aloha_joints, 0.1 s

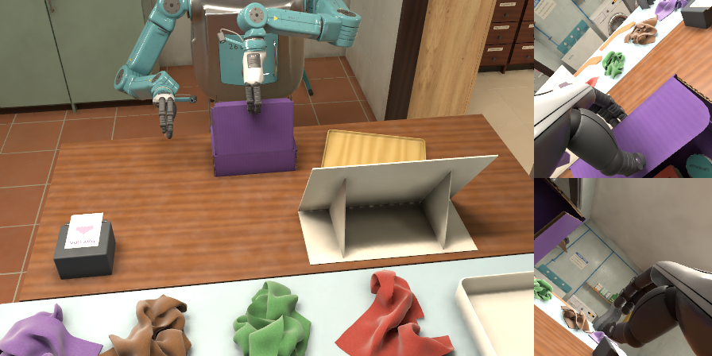R joints 22 34 -20 123 -21 -39 53, 597 -231 993, 85 5 -53, 53 3 85, 24, tips 15 27 124, 21 66 125, 4 66 125. L joints 105 9 -76 86 59 -97 75, 570 -3 1056, -2 0 -100, -100 -7 2, 48, tips 15 -16 124, 21 -78 125, 4 -79 125. Torso joints 248. Base. Camera 1879 -30 1866, -77 4 -63, 5 100 0
[1.840, 0.163, -1.332, 1.496, 1.025, -1.695, 1.301, 0.49, 0.015, -0.016, 0.124, 0.021, -0.078, 0.125, 0.004, -0.079, 0.125, 0.382, 0.600, -0.347, 2.154, -0.370, -0.677, 0.919, 0.25, 0.015, 0.027, 0.124, 0.021, 0.066, 0.125, 0.004, 0.066, 0.125, 0.248, 0.000, 0.000, 0.000]

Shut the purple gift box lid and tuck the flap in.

[1.810, 0.193, -1.356, 1.647, 0.972, -1.722, 1.408, 0.32, 0.016, -0.030, 0.122, 0.020, -0.069, 0.124, 0.004, -0.075, 0.124, 0.382, 0.599, -0.347, 2.154, -0.371, -0.677, 0.919, 0.25, 0.015, 0.027, 0.124, 0.021, 0.067, 0.125, 0.004, 0.067, 0.125, 0.248, 0.000, 0.000, 0.000]
